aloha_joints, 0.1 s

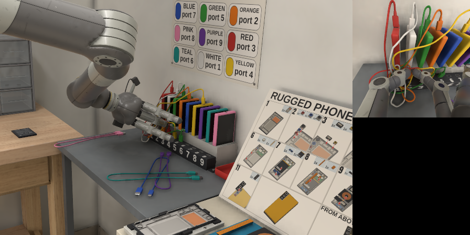R joints 43 102 60 98 36 -96 51, 765 -67 76, 78 -45 -44, -47 -88 6, 3, tips 0 -13 175, 30 125 157, 0 13 178, -30 125 157. Torso joints 917. Base. Camera -263 -810 473, 80 53 -29, 56 -83 4
[0.754, 1.773, 1.048, 1.718, 0.626, -1.684, 0.891, 0.02, 0.000, -0.013, 0.175, 0.030, 0.125, 0.157, 0.000, 0.013, 0.178, -0.030, 0.125, 0.157, 0.917, 0.000, 0.000, 0.000]

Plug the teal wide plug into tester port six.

[0.752, 1.771, 1.048, 1.713, 0.625, -1.677, 0.887, 0.04, 0.000, -0.016, 0.177, 0.030, 0.125, 0.157, 0.000, 0.013, 0.178, -0.030, 0.125, 0.157, 0.917, 0.000, 0.000, 0.000]
